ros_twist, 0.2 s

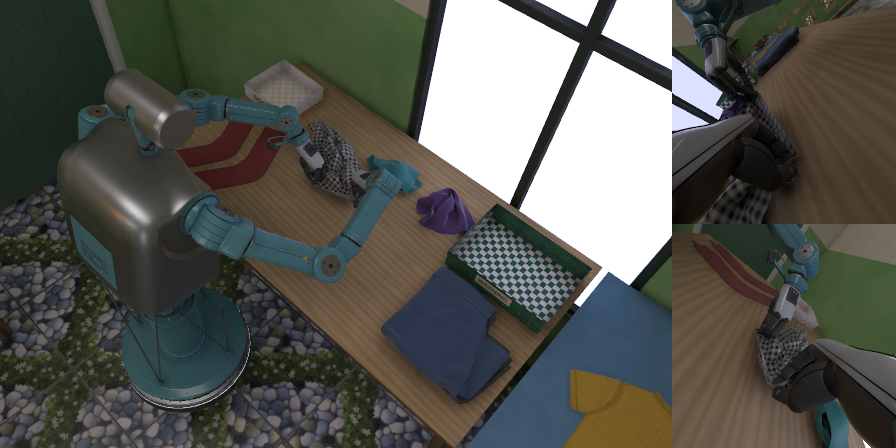R 569 -307 74, 3 6 -100, 42 90 7, 0, tips 15 44 122, 22 55 125, 4 54 124. L 559 -119 15, 0 -2 -100, -10 99 -2, 0, tips 17 -42 122, 21 -56 125, 5 -56 124. Base. Camera -350 -991 1538, 44 37 -82, 67 -74 3

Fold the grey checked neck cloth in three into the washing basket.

right_twist: {linear: {x: 0.000, y: 0.000, z: 0.000}, angular: {x: 0.00, y: 0.00, z: 0.00}}
right_gripper: {position: 0.000}
right_thumb: {thumb_x: 0.000, thumb_y: 0.000, thumb_z: 0.000}
right_index: {index_x: 0.000, index_y: 0.000, index_z: 0.000}
right_middle: {middle_x: 0.000, middle_y: 0.000, middle_z: 0.000}
left_twist: {linear: {x: 0.001, y: 0.000, z: 0.016}, angular: {x: 0.01, y: -0.04, z: 0.04}}
left_gripper: {position: 0.000}
left_thumb: {thumb_x: 0.000, thumb_y: 0.000, thumb_z: 0.000}
left_index: {index_x: 0.000, index_y: 0.000, index_z: 0.000}
left_middle: {middle_x: 0.000, middle_y: 0.000, middle_z: 0.000}
cmd_vel: {linear: {x: 0.000, y: 0.000}, angular: {z: 0.00}}
